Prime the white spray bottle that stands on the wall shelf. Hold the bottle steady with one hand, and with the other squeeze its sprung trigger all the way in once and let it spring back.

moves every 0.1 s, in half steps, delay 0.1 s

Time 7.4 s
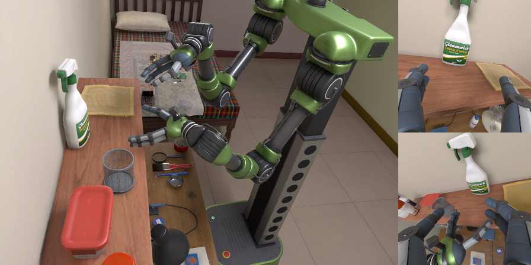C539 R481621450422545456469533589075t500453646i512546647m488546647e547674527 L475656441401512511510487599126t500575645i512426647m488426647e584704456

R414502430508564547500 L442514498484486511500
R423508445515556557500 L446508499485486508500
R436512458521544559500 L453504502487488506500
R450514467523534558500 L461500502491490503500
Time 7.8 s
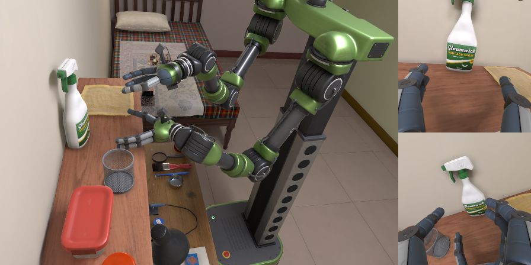C539 R468621441405527484491525596075t500453646i512546647m488546647e551670521 L467658439400508504504495600126t500575645i512426647m488426647e582703458

R464516476522524549500 L472500503493492502500
R478514482517514537500 L480498502494494500500
R489508490513508523500 L489496503
hold
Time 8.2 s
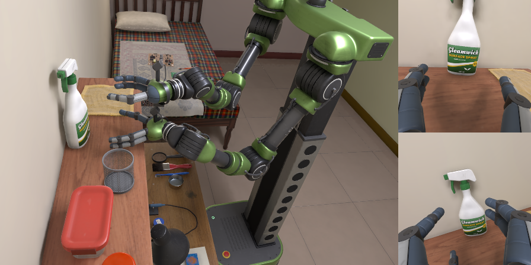C539 R462622436400504498499513599075t500453646i512546647m488546647e554669519 L462658439400507500500499600126t500575645i512426647m488426647e580702458

hold
hold
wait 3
R503498505 L503498505
R504498508 L504496508
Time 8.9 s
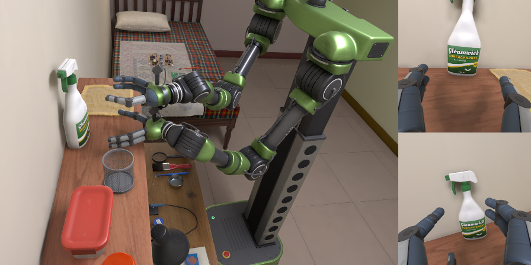C539 R461623436400500499499510599075t500453646i512546647m488546647e554669518 L461658439400507499499500600126t500575645i512426647m488426647e579702458

hold
hold
hold
hold
R499498504 L489496501
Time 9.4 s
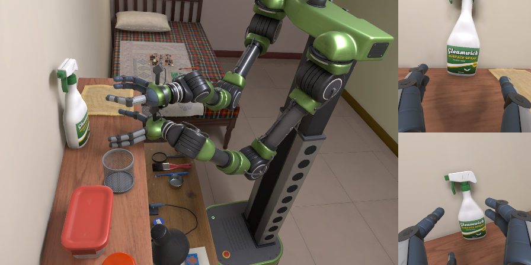C539 R461623436400500499499510599075t500453646i512546647m488546647e554669519 L461658440400507499499500600126t500575645i512426647m488426647e579702458

R493496502 L475496498499500502500
R485494501 L451494495
R475494500 L430494494
R465494499 L411494494
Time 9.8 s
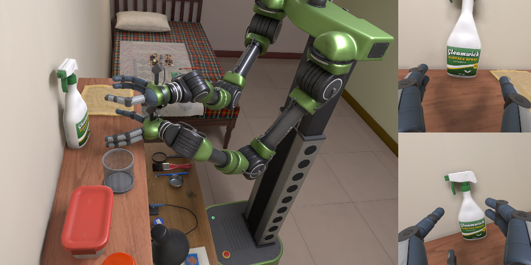C539 R460622436400500500500510599075t500453646i512546647m488546647e553668518 L457657439400507499499500600126t500575645i512426647m488426647e575699457

R458492499497500501500 L402498497t500496500i500504500m500504500
R452492499 L401500499t500495500i500505500m500505500
R448492500 L407502501500500500500t500495500i500505500m500505500
R445492501 L425500503t500495500i500504500m500504500
